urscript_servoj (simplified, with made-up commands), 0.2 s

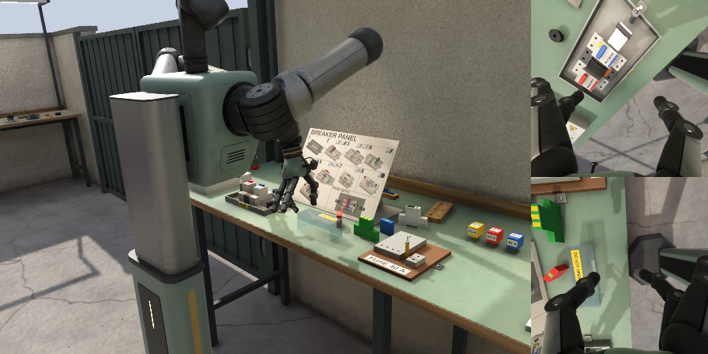R joints 114 12 -117 139 -71 9 35, 299 -137 132, -2 -26 -97, -100 6 0, 58, tips 0 -39 145, 23 102 129, 0 37 147, -23 102 129. L joints 122 52 -127 133 -70 7 -163, 397 253 158, 1 1 -100, -86 -51 -1, 104, tips 0 61 145, 23 -99 133, 0 -60 146, -23 -102 129. Torso joints 799. Base. Camera -616 -957 603, 65 70 -29, 72 -69 -6
right: servoj([1.9834, 0.2099, -2.0373, 2.4343, -1.2432, 0.1509, 0.6025])
right: rq_move(139)
right: set_thumb([0.000, -0.039, 0.145])
right: set_index([0.023, 0.102, 0.129])
right: set_middle([0.000, 0.037, 0.147])
right: set_ring([-0.023, 0.102, 0.129])
left: servoj([2.1367, 0.9090, -2.2169, 2.3202, -1.2143, 0.1168, -2.8488])
left: rq_move(44)
left: set_thumb([0.000, 0.061, 0.145])
left: set_index([0.023, -0.099, 0.133])
left: set_middle([0.000, -0.060, 0.146])
left: set_ring([-0.023, -0.102, 0.129])
set_torso([0.799])
set_base([0.000, 0.000, 0.0000])

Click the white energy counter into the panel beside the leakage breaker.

right: servoj([1.9830, 0.2055, -2.0360, 2.4304, -1.2440, 0.1542, 0.6033])
right: rq_move(138)
right: set_thumb([0.000, -0.038, 0.144])
left: servoj([2.1368, 0.9137, -2.2188, 2.3184, -1.2140, 0.1164, -2.8551])
left: set_thumb([0.000, 0.062, 0.145])
left: set_index([0.023, -0.102, 0.129])
left: set_middle([0.000, -0.061, 0.146])
left: set_ring([-0.023, -0.103, 0.129])
set_base([-0.010, -0.022, -0.0009])
